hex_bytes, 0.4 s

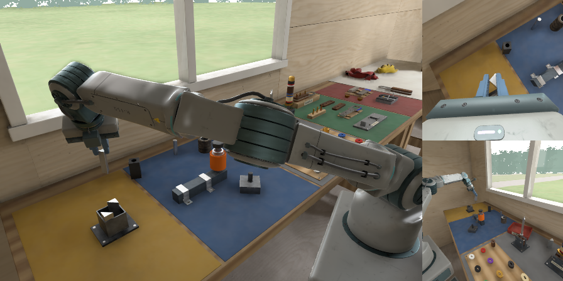R -285 343 621, -13 87 48, 97 0 26, 15. Base. Camera 1381, -1 46 89, 100 2 0

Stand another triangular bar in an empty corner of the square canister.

3EC787685658986A75FF7800800800
